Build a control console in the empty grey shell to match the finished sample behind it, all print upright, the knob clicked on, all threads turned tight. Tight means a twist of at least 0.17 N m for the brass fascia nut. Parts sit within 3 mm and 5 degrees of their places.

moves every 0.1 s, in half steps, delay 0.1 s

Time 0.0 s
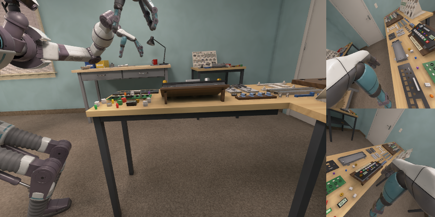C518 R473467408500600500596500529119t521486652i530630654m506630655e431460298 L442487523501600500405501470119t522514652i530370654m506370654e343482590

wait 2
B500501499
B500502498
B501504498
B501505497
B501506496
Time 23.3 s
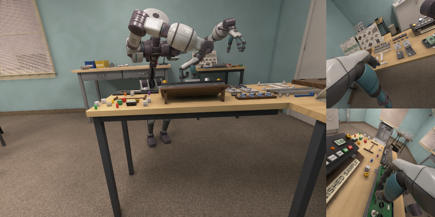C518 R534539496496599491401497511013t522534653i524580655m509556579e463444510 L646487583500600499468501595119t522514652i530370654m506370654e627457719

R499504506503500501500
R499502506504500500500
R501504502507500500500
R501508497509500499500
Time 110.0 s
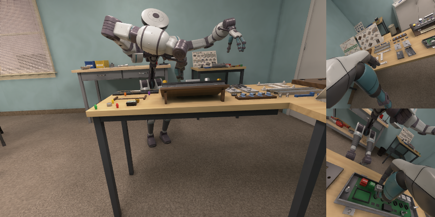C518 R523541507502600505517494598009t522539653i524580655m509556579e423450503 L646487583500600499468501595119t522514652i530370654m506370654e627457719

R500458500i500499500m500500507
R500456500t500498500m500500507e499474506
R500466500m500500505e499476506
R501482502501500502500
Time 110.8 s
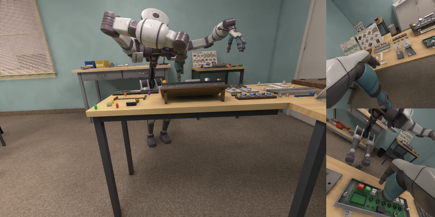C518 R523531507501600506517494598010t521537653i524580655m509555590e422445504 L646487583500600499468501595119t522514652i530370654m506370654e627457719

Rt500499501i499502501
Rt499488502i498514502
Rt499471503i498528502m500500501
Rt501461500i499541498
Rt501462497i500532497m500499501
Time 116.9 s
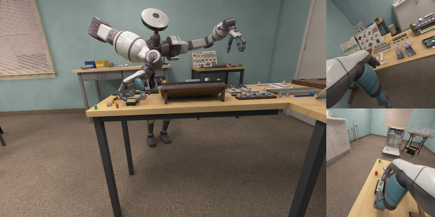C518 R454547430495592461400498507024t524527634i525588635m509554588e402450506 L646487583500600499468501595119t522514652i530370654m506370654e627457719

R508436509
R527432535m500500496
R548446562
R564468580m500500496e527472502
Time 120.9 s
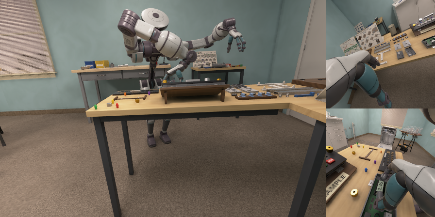C518 R511545500495592461400498506027t524525634i525590635m509555579e448444506 L646487583500600499468501595119t522514652i530370654m506370654e627457719

Rm500500507
R500494500m500500508
R500482500m500500507e498484504
R490468499502500499500e481476503
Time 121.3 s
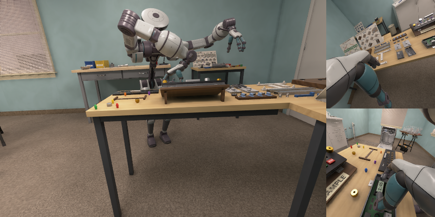C518 R511545500495592461400498506029t524524634i525592635m509554587e448444506 L646487583500600499468501595119t522514652i530370654m506370654e627457719

R472456496504502500500m500500503e459468502
R441460490509506499500e431472499
R411478483512508497500m500500501e401482496
R392494478515508498500
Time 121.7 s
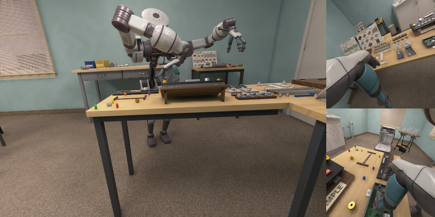C518 R502536499495594465400498509029t524524634i525592635m509554593e440438507 L646487583500600499468501595119t522514652i530370654m506370654e627457719

R382500477518510498500
R382500477521512499500
R382500477522512498500e373506516
R380502478521512499500e377506523
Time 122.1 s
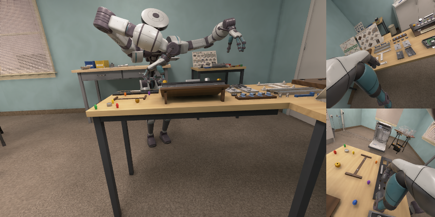C518 R477536495496598479401499516029t524524634i525592635m509554593e412438507 L646487583500600499468501595119t522514652i530370654m506370654e627457719

R380500478520512502500e387510526
R382500477520510502500e392516530
R384504476517510501500e396518534
R396508481514508500500e413516534
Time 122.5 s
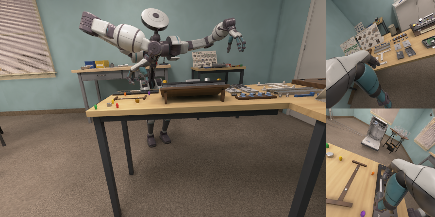C518 R451537491496600495403497524029t524524634i525592635m509554593e386440513 L646487583500600499468501595119t522514652i530370654m506370654e627457719

R415512485510506501500e437512528
R444514490
R476516496
R496512498
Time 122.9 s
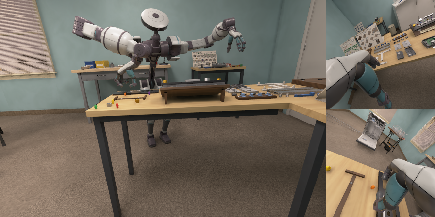C518 R434539489496600501404496527029t524524634i525592635m509554593e370444519 L646487583500600499468501595119t522514652i530370654m506370654e627457719

R502506499
hold
hold
hold
hold
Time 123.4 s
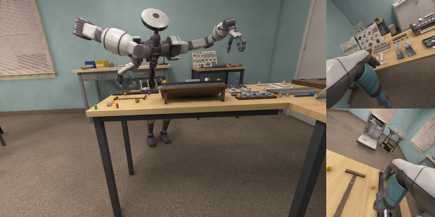C518 R434541489495600501404495527029t524524634i525592635m509554593e370444519 L646487583500600499468501595119t522514652i530370654m506370654e627457719

R497506495501500502500t500501500i500498500
R492514491t500505500i501494500
R489528486t500508500i501491500
R489536486t500511500i501495500
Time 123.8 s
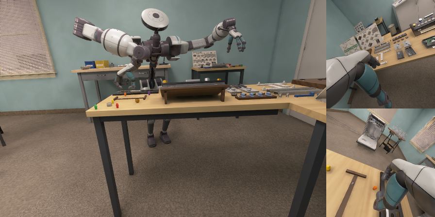C518 R433543487495600501404495527025t524526634i525588635m509554593e370445519 L646487583500600499468501595119t522514652i530370654m506370654e627457719

R492530491t500503500i500495500
R498518497t500501499i500496500
R500508500500500500500t500499499i500497500
R501504502t500502500
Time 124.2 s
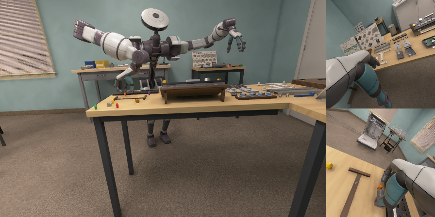C518 R432548486495600502404494527015t524532633i526581635m509554593e371448518 L646487583500600499468501595119t522514652i530370654m506370654e627457719

Rt500502500
Rt500502499i501497499m500500499
Rt499501500i500498500m500500501
Rt500504500i501495500m500500501
Ri500496500
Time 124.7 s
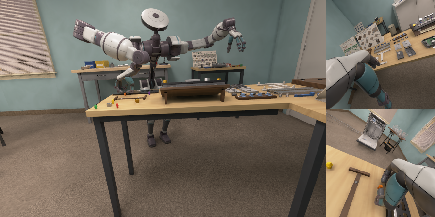C518 R432549486495600502404494527012t524534633i526580635m509554592e371449518 L646487583500600499468501595119t522514652i530370654m506370654e627457719

Rt500504500i500495500
Rt500503500i500495500m500500499
Rt500503500i501495500
Rt500503500i501495500
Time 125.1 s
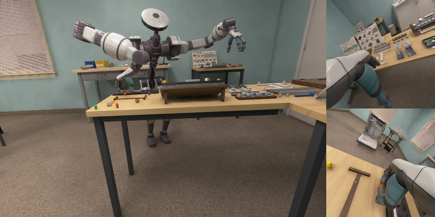C518 R432549486495600502404494527005t524539633i527574635m509554593e371448518 L646487583500600499468501595119t522514652i530370654m506370654e627457719

Rt500504500i501495500
Rt500504500i501495500
Rt500504500i500496500
Rt500500499i500499500
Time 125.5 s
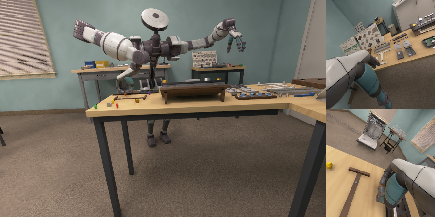C518 R432549486495600502404494527000t524542633i528568636m509554593e371448518 L646487583500600499468501595119t522514652i530370654m506370654e627457719

Rt500502498i500497498m500500499
Rt501505497i501495496m500500496
Rt501507497i501494496
Rm500500496
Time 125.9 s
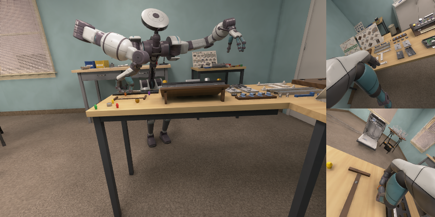C518 R432549486495600502404494527000t524542633i527567636m509554591e371448518 L646487583500600499468501595119t522514652i530370654m506370654e627457719

Ri501494497m500500496
Rt501505498i501496498m500500496
Rt500504499m500500496
Rm500500496
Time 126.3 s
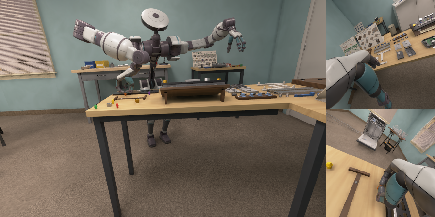C518 R432549486495600502404494527000t524542633i527567636m509554586e371449518 L646487583500600499468501595119t522514652i530370654m506370654e627457719

R500498500m500501497
R500490500
R500476500
R504448500e498472508
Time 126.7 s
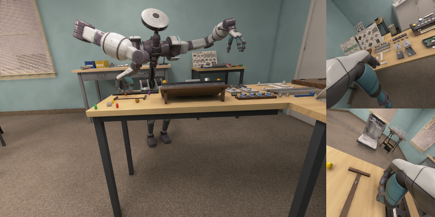C518 R432548486495600502404494527000t524542634i528567636m509555582e371448518 L646487583500600499468501595119t522514652i530370654m506370654e627457719

R515428502501502502500
R546432509
R575452514501502502500t501505498
R595476516502504503500i501495498m500500498e581478468
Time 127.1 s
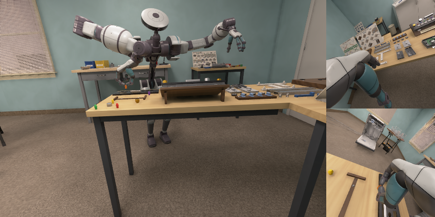C518 R436535487495600502404494528000t524542634i528567636m509555582e372442518 L646487583500600499468501595119t522514652i530370654m506370654e627457719

R602494519502504503500t501506497i501494497e594486465
R604500519501504502500t501507497m500500498e597492467
R604500519501504502500i501493496e595496471
R603500521503506501500m500501499e596498475
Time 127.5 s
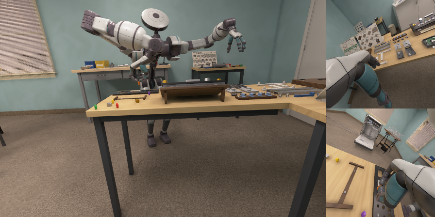C518 R458532490492600502405492531000t524543634i528567636m509555580e392439511 L646487583500600500468500595119t522514652i530370654m506370654e627457719

R603502521503506501500
R604500519501504502500
R604500519501504502500
R603500521501504502500e608486498
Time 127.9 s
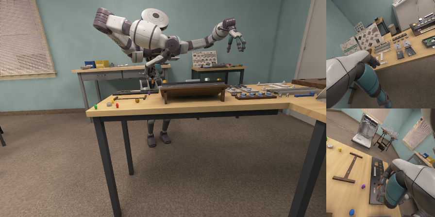C518 R481532495490599504407489534000t524543634i528567636m509556579e414439506 L646487583500600500468500595119t522514652i530370654m506370654e627457719

R602502519500506500500e611472508
R603500518500504500500e605486509
R602502519502504499500e599510507
R597514519502504499500e591524506
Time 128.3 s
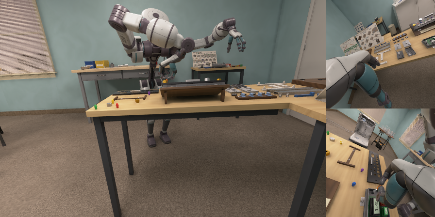C518 R503532499489599504408488538000t524543634i528567636m509556579e438437507 L646487583500600500468500595119t522514652i530370654m506370654e627456719

R589526517500502500500e585530508
R560540512500502500500e564534505
R529548505
R507538500
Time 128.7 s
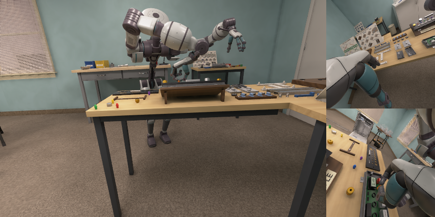C518 R522537502488599506409486540000t524543634i528567636m509556579e457443508 L646487583500600500468500595119t522514652i530370654m506370654e627456719

R499520498
Rt501506497i501494497
Rt500504498i500496498
Rm500499501
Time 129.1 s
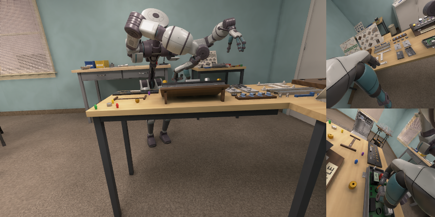C518 R522543502488599506409487540000t524543634i528567636m509556579e458447508 L646487583500600499468501595119t522514652i530370654m506370654e627457719

Rm500499502
hold
hold
R500502500502500499500
R503504501505500497500
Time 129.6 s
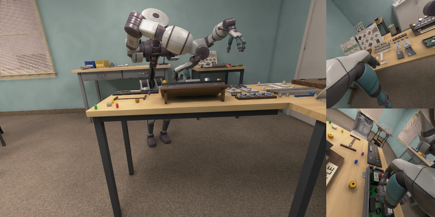C518 R523542502488599506409487540000t524543634i527567636m509555581e458447508 L646487583500600499468501595119t522514652i530370654m506370654e627457719

R503504501505500497500
R502504499503500498500m500500501
R500506500
hold
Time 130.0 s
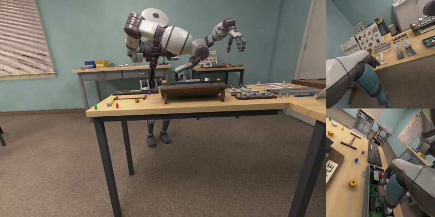C518 R523543502490599509409488539000t524543634i527567636m509555581e457448507 L646487583500600499468501595119t522514652i530370654m506370654e627457719

R500504500
R500504500
hold
R500504500
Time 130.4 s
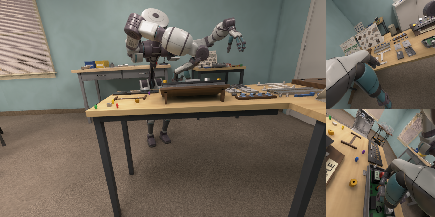C518 R523544502490599509409488539000t524543634i527567636m509555582e457448507 L646487583500600499468501595119t522514652i530370654m506370654e627457719

R500506500
R500506500
R500504500
R500504500
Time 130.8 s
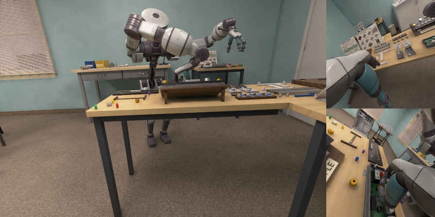C518 R523545502490599509409488539000t524543634i527567636m509555582e457449507 L646487583500600499468501595119t522514652i530370654m506370654e627457719

R500504500
hold
Ri501496497
hold
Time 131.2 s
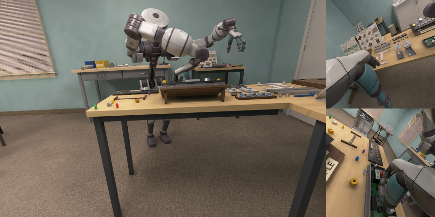C518 R523546502490599509409488539000t524543634i527567636m509555582e457449507 L646487583500600499468501595119t522514652i530370654m506370654e627457719

Rm500500499
hold
hold
hold
Rt500503499i500496499
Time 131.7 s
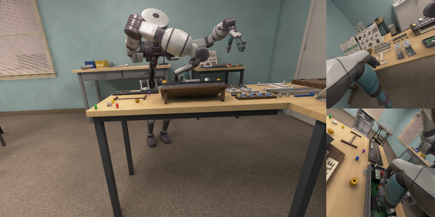C518 R523546502490599509409488539000t524543634i528568635m509555581e457449507 L646487583500600499468501595119t522514652i530370654m506370654e627457719

Rt500501499i500499499
Rt500499500i500501500
hold
Rt500498500i500501500
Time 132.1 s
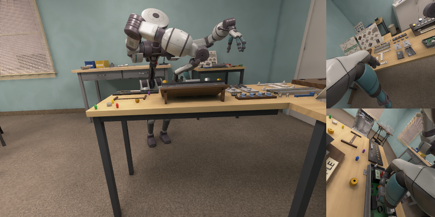C518 R523546502490599509409488539000t524542633i527568635m509555581e457449507 L646487583500600499468501595119t522514652i530370654m506370654e627457719

Ri500502500
Rt500497500i499506500m500499504
Rt500497500i499507500m500500507
Rt500499500m500499509
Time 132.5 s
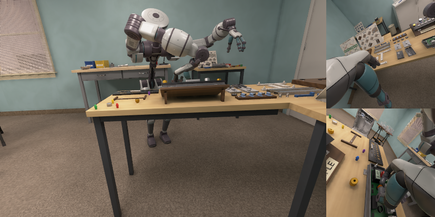C518 R523546502490599509409488539002t524540633i527570635m509555581e457449507 L646487583500600499468501595119t522514652i530370654m506370654e627457719

Rm500500507
R500498500t500502500m500500505
R500488500
R497478499m500500502
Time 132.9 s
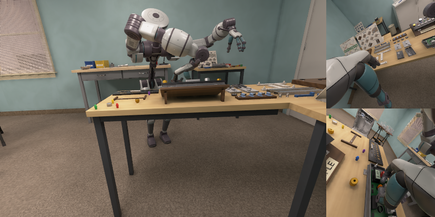C518 R523546502490599509409488539005t524539633i526576636m509554591e457449507 L646487583500600499468501595119t522514652i530370654m506370654e627457719

R485464495
R465458489
R433466476497502499500
R406484467496502498500e412472492
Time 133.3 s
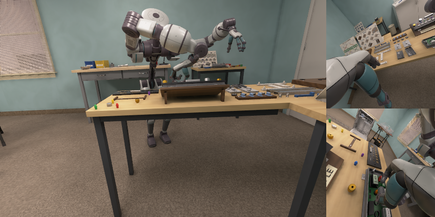C518 R520539501491599508409488539004t524541633i526576636m509554593e453445507 L646487583500600499468501595119t522514652i530370654m506370654e627457719

R391496462496504498500e394476493
R386500461495504496500e389482496
R386502461496502498500e391490500
R389502463496502498500e399492504
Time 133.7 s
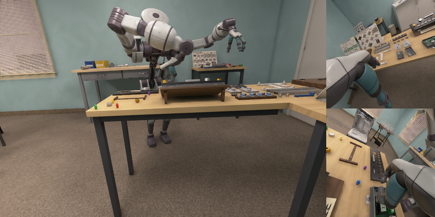C518 R497537494493600505410492542004t524541633i526576636m509554593e430440505 L646487583500600499468501595119t522514652i530370654m506370654e627457719

R407508469
R427514475497502499500
R460516485
R487514494
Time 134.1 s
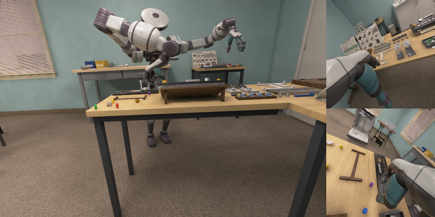C518 R476539487496600503410495543004t524541633i526576636m509554593e411440506 L646487583500600499468501595119t522514652i530370654m506370654e627456719

R499510498499500503500
hold
hold
hold
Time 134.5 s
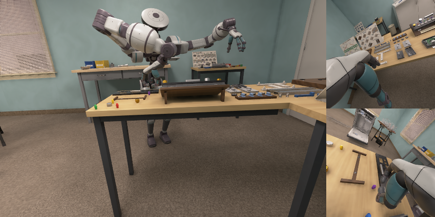C518 R475541486495600503410494543004t524541633i526576636m509554593e410441506 L646487583500600499468501595119t522514652i530370654m506370654e627456719

hold
hold
R495506496t500499500i500501500
R489514493t500495500i499505500
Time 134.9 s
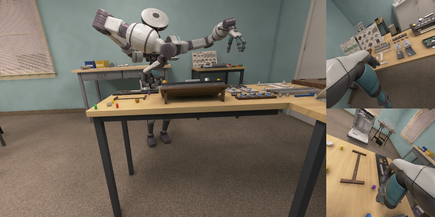C518 R474541486495600503410494543004t524541633i526576636m509554593e410441506 L646487583500600499468501595119t522514652i530370654m506370654e627456719

R485528491
R485536491499498498500
R491532494
R498518497e502504499
